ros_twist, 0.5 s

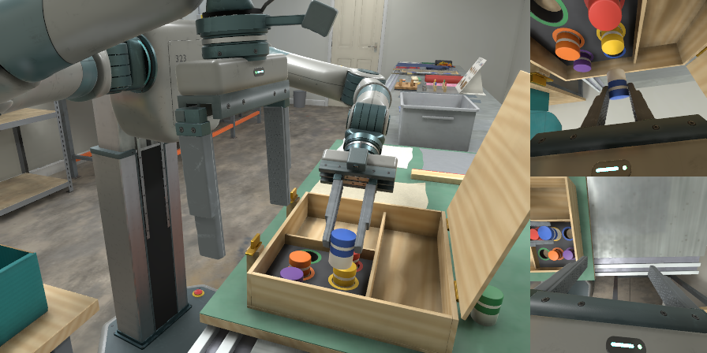R 602 -498 257, 9 0 -100, 0 -100 0, 128. L 639 -278 131, 13 -80 -58, 99 17 -1, 39. Base. Camera 808 -829 447, -46 82 -35, 87 50 1

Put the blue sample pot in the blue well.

right_twist: {linear: {x: 0.000, y: 0.000, z: 0.000}, angular: {x: 0.00, y: 0.00, z: 0.00}}
right_gripper: {position: 0.128}
left_twist: {linear: {x: 0.002, y: -0.009, z: -0.066}, angular: {x: 0.00, y: 0.00, z: 0.00}}
left_gripper: {position: 0.035}
cmd_vel: {linear: {x: 0.000, y: 0.000}, angular: {z: 0.000}}
